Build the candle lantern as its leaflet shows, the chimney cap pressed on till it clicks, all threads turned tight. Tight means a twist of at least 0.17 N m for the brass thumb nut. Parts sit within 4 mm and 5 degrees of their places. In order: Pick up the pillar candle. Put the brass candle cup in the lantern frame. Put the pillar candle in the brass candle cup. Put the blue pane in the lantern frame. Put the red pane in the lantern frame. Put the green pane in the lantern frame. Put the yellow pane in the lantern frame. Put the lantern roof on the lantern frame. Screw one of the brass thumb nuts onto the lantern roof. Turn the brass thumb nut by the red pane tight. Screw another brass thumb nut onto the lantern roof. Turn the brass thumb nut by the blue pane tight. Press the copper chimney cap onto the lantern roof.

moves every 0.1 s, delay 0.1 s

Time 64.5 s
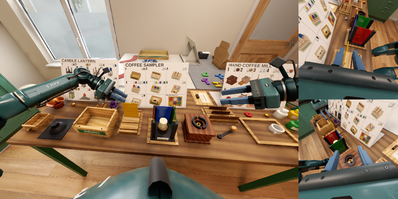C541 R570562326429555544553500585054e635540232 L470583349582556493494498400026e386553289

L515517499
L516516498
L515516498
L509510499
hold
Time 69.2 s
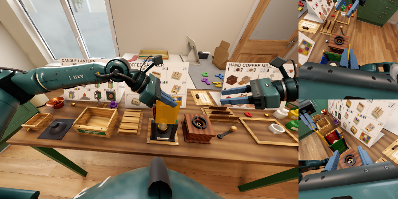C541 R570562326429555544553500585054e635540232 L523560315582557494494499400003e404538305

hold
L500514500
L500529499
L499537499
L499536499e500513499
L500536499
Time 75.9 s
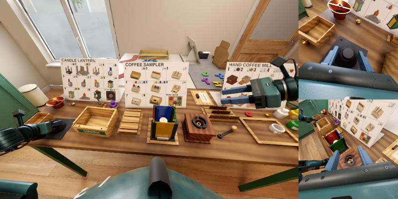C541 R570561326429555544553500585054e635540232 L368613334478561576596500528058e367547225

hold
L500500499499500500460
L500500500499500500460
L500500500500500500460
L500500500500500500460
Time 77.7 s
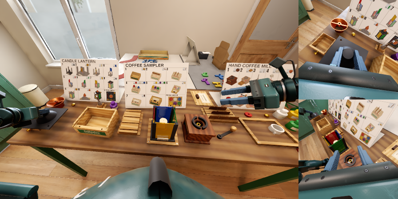C541 R570562326429555544553500585054e635540232 L368588334478562575596500528032e368546219

L515463500501505500500
L523470500501507500500
L531477501500509500500
L540484501500512500500
L547490500500514500500e498501506
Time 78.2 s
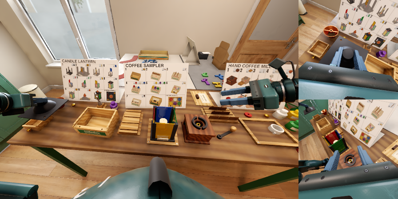C541 R570563326429555544553500585054e635540231 L380571334487562577599500516032e368545219

L554495499501516500500e498501508
L557497500501517500500e497501512
L559499500500517499500
L559500499500517499500
L557500498500517500500
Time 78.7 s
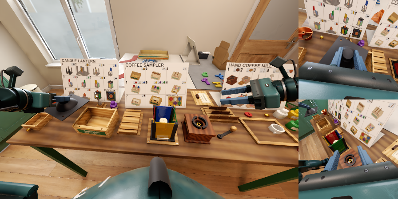C541 R570562326429555544553500585054e635540231 L409569334510562578599500487032e367543225

L557499498500518500500
L558499499500518500500
L557499499500517499500
L557499498500517499500
L557499497500517500500
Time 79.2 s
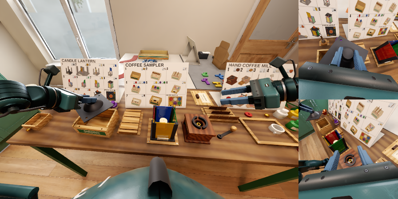C541 R570562326429555544553500585054e635540231 L440569334535562571590500456032e366540242

L558500496500518500500
L558500496500517500500e512492547
L557499496501517499500e517491548
L556499496501517500500e519492547
L557500496500517500500e525493549
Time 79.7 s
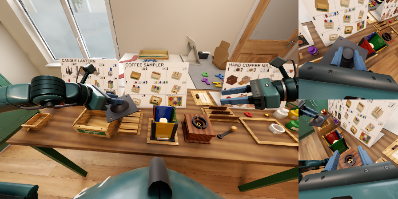C541 R570562326429555544553500585054e635540232 L471569332555561557571500430032e371537267

L557500496500517500500
L556499496500517499500
L556499496500518499500
L556499496500518500500e539494539
L554500497501517500500e541495535
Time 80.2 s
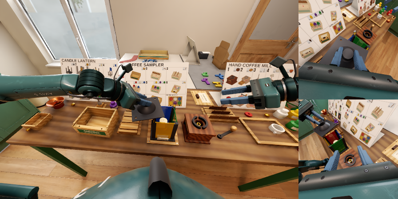C541 R570562326429555544553500585054e635540232 L502569330570562535545500411032e387534292

L547505497501514499500e537501528
L537510497500511499500e531505521
L520508499500507500500e517504511
L506503500e505500503
hold
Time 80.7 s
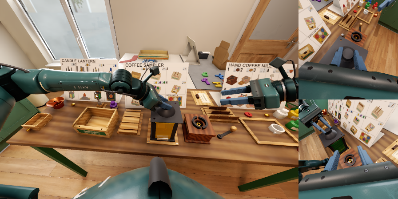C541 R570562326429555544553500585054e635540231 L521572328576562520526500403032e405534305

hold
hold
hold
L499501502
L498503502500500501500
L499506502
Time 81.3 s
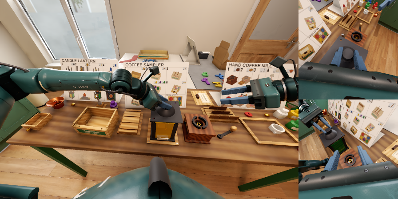C541 R570562326429555544553500585054e635540232 L520572329576562520526500403032e405534305

L500507500
L500505500
hold
L499500500
hold
L500501500
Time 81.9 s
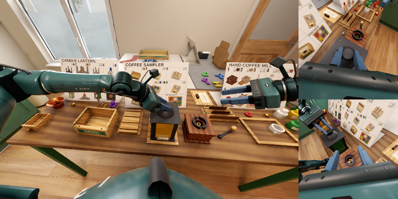C541 R570562326429555544553500585054e635540232 L520575329575563520526500403032e405535305

L500505500
L500509499
L500507499
hold
hold
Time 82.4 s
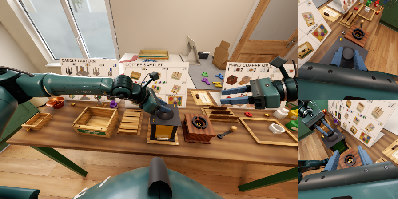C541 R570562326429555544553500585054e635540232 L520578329575562521526500403032e405537305

L500501500500500500518
hold
hold
hold
R503500499 L499498500
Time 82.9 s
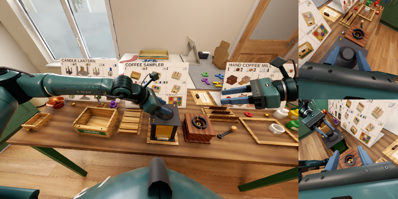C541 R570562326429555544553500585054e635540232 L520578329575562521526500403050e405537305

R519500497 L495485502500500501500
R537500495 L488472504500500502500
R546500494 L476474507499500505500
R544500494 L464485510498500507495
R527500496 L454494513498501508500
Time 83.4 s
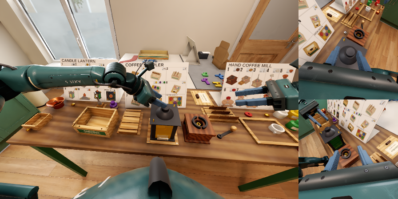C541 R585562324429554544553500585054e635538226 L513569331572566520526501403050e401532303

R509500499 L449499514498501509500e476496480
L447501514497501510500
L448502514497501510500
R500500500 L447502514498501510500
L447501514498500511500
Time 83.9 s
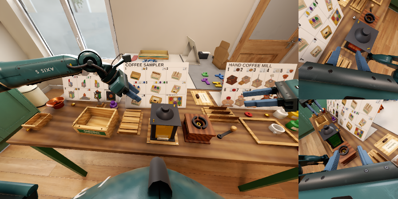C541 R590562323429554544553500585054e635537224 L486569338561578516524501403045e389531292

L447501515497500511500
L448501514497501510500
L447502514498501510500e491496488
L447501514498500510500
L447500514498500510500
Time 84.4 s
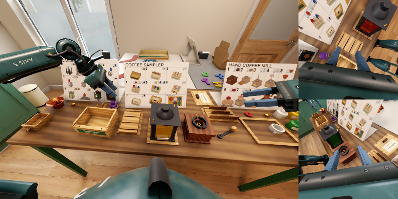C541 R590562323429555544553500585054e635537224 L457569345545588512523501403045e382531285

L447501514498501511500
L446501515498501511500
L447501514498500510500
L447500514497500510500
L446500514498501511500e503493503
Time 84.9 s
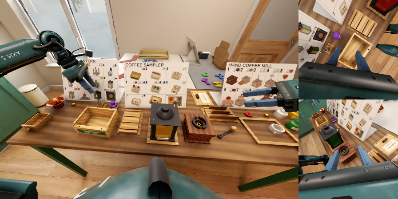C541 R590562323429555544553500585054e635537224 L429569353529595507522501402045e380530282

L447500514498501511500
L447500514498501511500
L446500515498501511500
L446500515498500510500
L447499514498500510500
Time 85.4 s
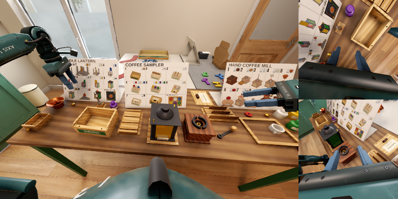C541 R590562323429555544553500585054e635537224 L400569360511599503520500402045e382528285

L450499513498501510500
L469500509499501507500
L489501504
L499500501
hold
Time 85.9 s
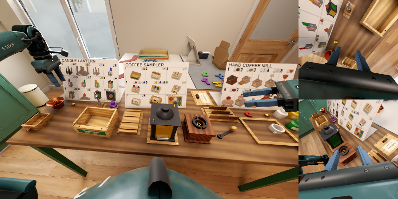C541 R590562323429555544553500585054e635537224 L383569364501600500519500402045e387527290

hold
hold
L501500501
hold
L501501501
hold
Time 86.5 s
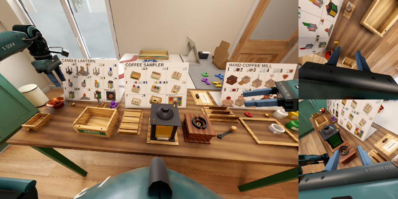C541 R590562323429555544553500585054e635537224 L384569364500600500519500402045e387527290

hold
hold
B501502500
B505508500
B511516500
B516524500
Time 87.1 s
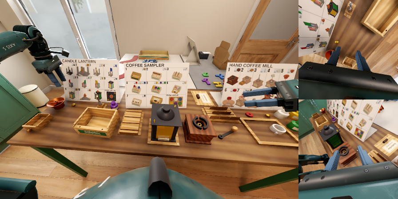C541 R590562323429554544553500585054e635537224 L384569365500600501519501402045e388527290

B518529499
B519531499
B518528499
B515523500
B510516500
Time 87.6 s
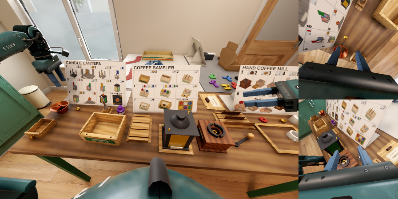C541 R590562323429555544553500585054e637537223 L384569364501600500519500402045e389527289

B505507500
hold
hold
hold
hold
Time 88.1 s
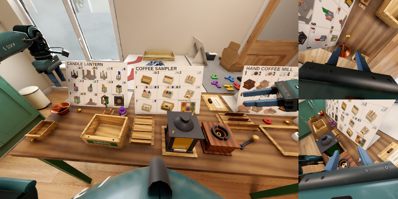C541 R590562323429554544553500585054e635537224 L384569364500600500519500402045e387527290

hold
hold
L500517499
L499535499
L498545499
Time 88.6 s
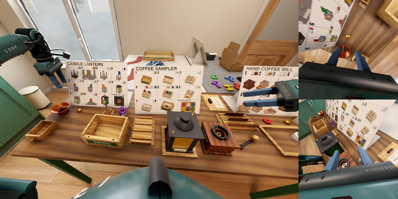C541 R590562323429554544553500585054e635537224 L383574364500600500519500402045e387528290

L498543499
L499543499
L499542499
L499542499
L498542499
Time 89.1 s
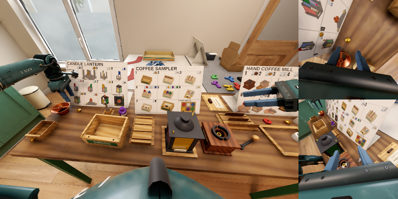C541 R590562323429555544553500585054e635537224 L383597364500600500519500402045e385537289

L498542499
L499539499
L500524499
L500508500500500501500
hold
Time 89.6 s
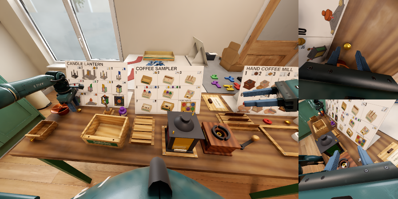C541 R590562323429555544553500585054e635537224 L382615364500600500520500402045e386545290

hold
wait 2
L500499499
L499499499
hold
hold
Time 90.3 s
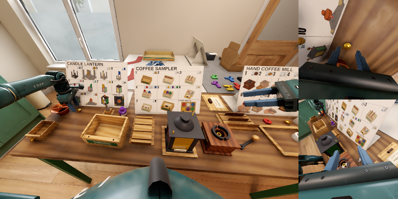C541 R590562323429555544553500585054e635537224 L382614363500600500520500402045e385544290

hold
L502508502
L503517504500499499500
L502521504
L500517502500500500500
L500510500
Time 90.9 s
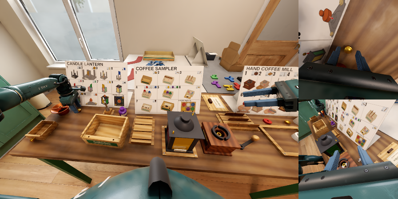C541 R590562323429555544553500585054e635537224 L383620365501600500521500402045e388547292

hold
hold
L500500500500500500460
L500500500500500500460
L500500500500500500460
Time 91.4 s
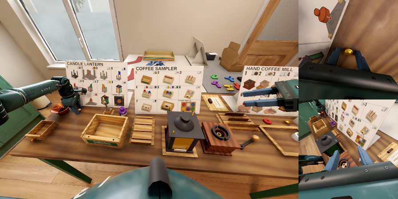C541 R590562323429555544553500585054e635537224 L383622365500600500520500402042e388548292

L500500500500500500467
hold
hold
hold
hold
L500480500
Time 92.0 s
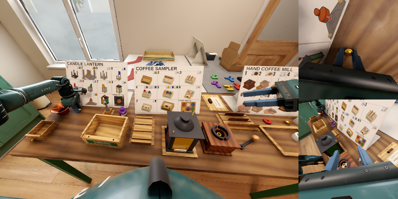C541 R590562323429555544553500585054e635537224 L383622365500600500520500402024e388548292

L501459500
L501448500e492475494
L501451500
L503454499499499500500
L508458497500498500500
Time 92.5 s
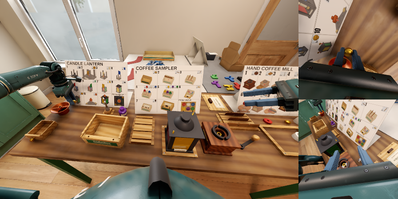C541 R590561323429555544553500585054e635537224 L383600365500600500520500402024e385539290

L514465494500497500500
L520471491500496500500
L528478487499494500500
L535483484499493499500
L540489482500491499500
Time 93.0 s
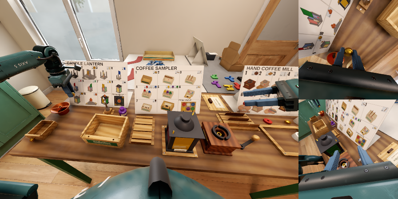C541 R590561323429555544553500585054e635537224 L394584360500600500528500404024e383533286

L546494480500490500500
L548497478500490500500
L550497478500489499500e501495501
L549498478500489499500e503493503
L550498477499490499500
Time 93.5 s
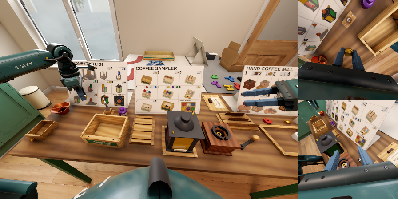C541 R590561323429555544553500585054e635538224 L418581349500600501545501411024e381531283

L550498477499490500500
L549497478500489500500
L549497478500489499500
L550498478500489499500
L550498478500489500500
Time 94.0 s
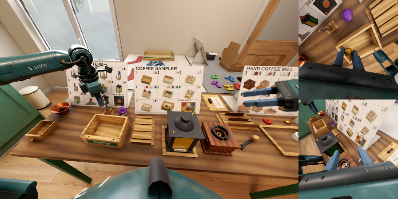C541 R590562323429555544553500585054e635537224 L445580337500600500562500421024e385529288

L549497478500489500500e523490520
L549497478500490499500e526488520
L549498477500489499500e528489520
L549498478499489500500
L549497478500489500500
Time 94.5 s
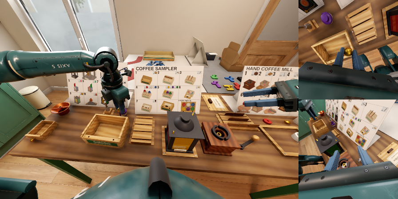C541 R590562323429555544553500585054e635537224 L471579325500600501576500435024e398524299

L549497478500490500500
L549497477500490499500
L549497478500489499500
L549498478500489500500e547487511
L549498478500489500500e550488508
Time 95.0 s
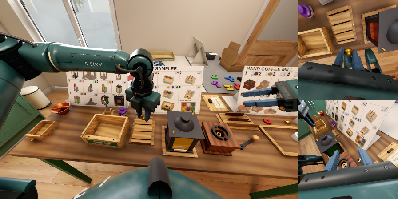C541 R590562323429555544553500585054e635537224 L497578313500600500587500451024e420520309

L549497478500489500500
L549497478500490499500
L546498480500490499500
L529499487
L510499495500498500500
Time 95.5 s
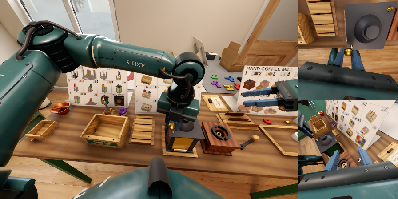C541 R590562323429555544553500585054e635537224 L522577302500600500595500468024e446515312

hold
hold
L500503503
L501506504
L500510503
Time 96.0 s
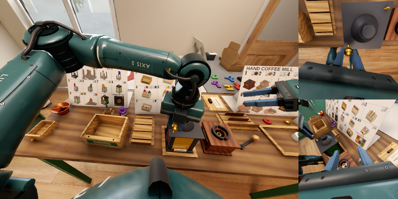C541 R590562323429555544553500585054e635537224 L523578302500600500595500469024e449515312

L500512501
L500512500
L500510500
L500506500
hold
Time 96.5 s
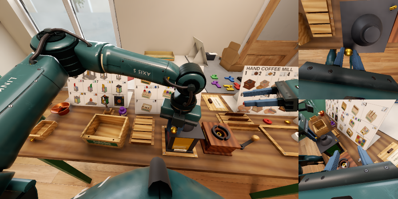C541 R590562323429555544553500585054e635537224 L523583302500600500595500468024e450518312

hold
hold
L500502500
L500505500500503500500
L500504500500522500500
L499502500500541500500
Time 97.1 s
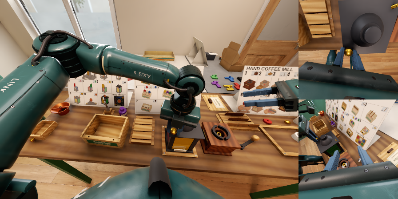C541 R590562323429555544553500585054e635537224 L524584302500600500593500463024e450519313

L499501500500551500500
L500501500499553500500
L500501500499554500500
L500501500499553499500
L500501499499554499500
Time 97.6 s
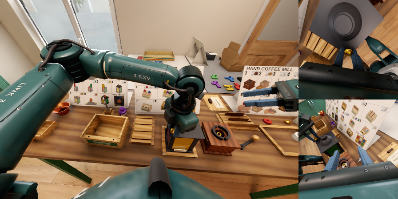C541 R590562323429555544553500585054e635537224 L523584302500600500527500404024e450523314

L500501499499554500500
L500501499499553500500
L500501499498554500500
L500501499498553500500
L500501499498554500500e499505501
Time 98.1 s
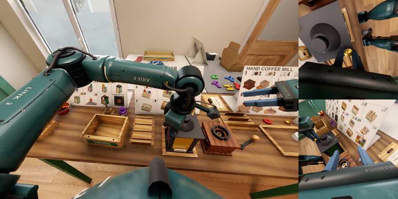C541 R590562323429555544553500585054e635537224 L523584303500600500435500424024e449528315

L500501498499554500500
L500501498499553500500
L500501498499554500500
L500501498499553500500
L499501498499554501500
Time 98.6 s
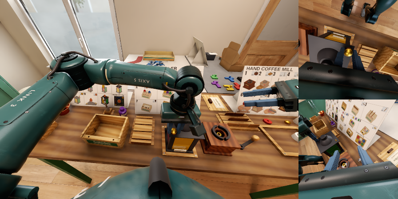C541 R590562323429555544553500585054e635537224 L523584303500600500401500511024e449530315

L499501498499554501500
L499501498499553501500
L499501498499553501500
L499501498498554501500
L499501498499550501500
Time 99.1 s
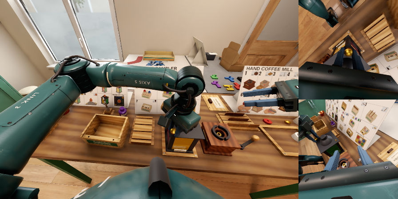C541 R590562323429555544553500585054e635537224 L524585303500600500454500589024e450533315

L499501499499531500500
L499501499499512500500
hold
hold
L499501499499500500510
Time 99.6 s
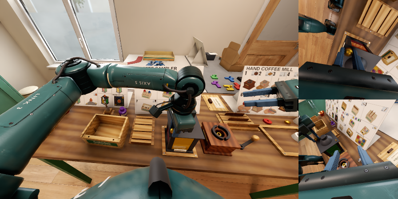C541 R590562323429555544553500585054e635537224 L524585302500600500490500600024e450534315

L499501499499500500508
hold
hold
L500500500500496501500
L500500500500477501500
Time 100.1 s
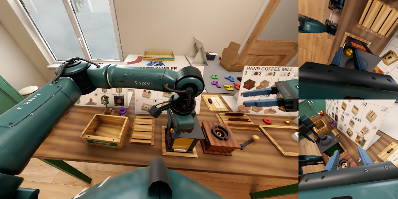C541 R590562323429555544553500585054e635537224 L523585302499600499490501599032e450535315

L500500500501457500500
L500500500501447500500
L500499500501446500500e500492499
L500499500500445500500
L500500500500445500500
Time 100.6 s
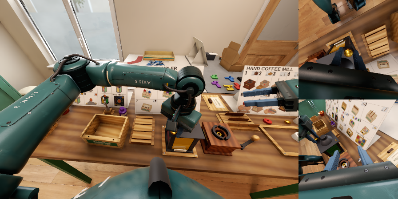C541 R590561323429555544553500585054e635537224 L523584302499600500420500561032e450532315

L500500500500445500500
L500500500501446501500
L500500500501445501500
L500500500501445500500
L500500500501445500500
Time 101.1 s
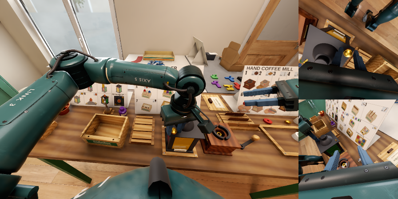C541 R590561323429555544553500585054e635537224 L523584302499600499406499465032e450529315

L500500500500445500500
L500500500500445500500
L500500501501445500500
L500500500501445500500e501488498
L500500500501445500500
